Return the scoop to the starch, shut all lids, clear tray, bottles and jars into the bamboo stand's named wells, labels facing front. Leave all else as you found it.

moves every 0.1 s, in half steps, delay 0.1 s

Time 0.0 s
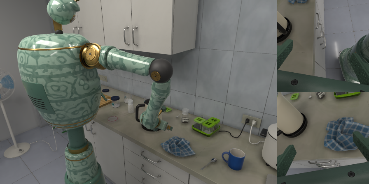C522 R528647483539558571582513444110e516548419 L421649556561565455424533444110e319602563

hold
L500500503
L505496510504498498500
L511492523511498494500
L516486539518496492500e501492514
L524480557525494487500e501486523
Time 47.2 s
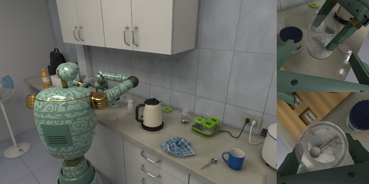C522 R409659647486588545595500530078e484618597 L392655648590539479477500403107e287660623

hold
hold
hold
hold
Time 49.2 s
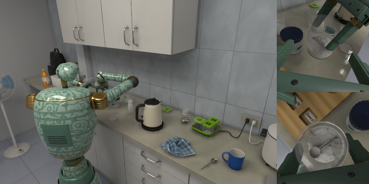C522 R409659647486588545596500529078e484618597 L394657648590539479478500403107e288661623

L555536487501498499495
L550526486
L546520487500500500500
L529512491
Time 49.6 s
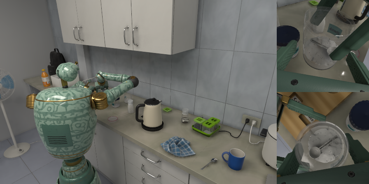C522 R409659647486588545596500529078e484618597 L407666645590539480478500402096e299666623

L511504497
hold
L499498499500500500460
L499498499500500500460
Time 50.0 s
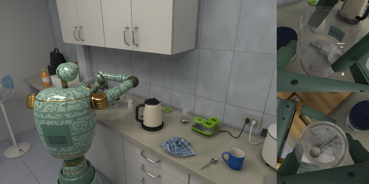C522 R409659647486588545596500529078e484618597 L410668644590539479478500403096e300666623

L500498500500500500460
L499498499500500500490
L499498499500500500490
L499498499500500500490
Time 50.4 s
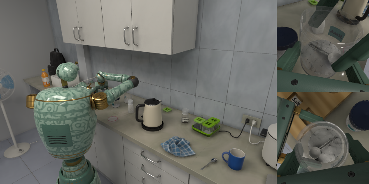C522 R409659647486588545596500530078e484618597 L410667645590539480478500403076e300666623

hold
hold
hold
hold
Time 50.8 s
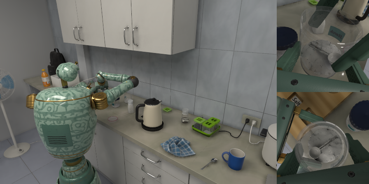C522 R409659647486588545596500530077e484618597 L410667645590539480478500403076e300666623

hold
hold
hold
hold
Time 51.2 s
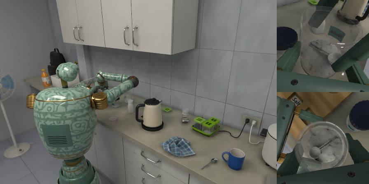C522 R409659647486588545596500530077e484618597 L410667645590539480478500403076e300666623

hold
hold
hold
hold
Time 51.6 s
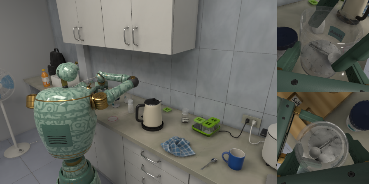C522 R409659647486588545596500530077e484618597 L410667645590539480478500403076e300666623

hold
hold
hold
hold
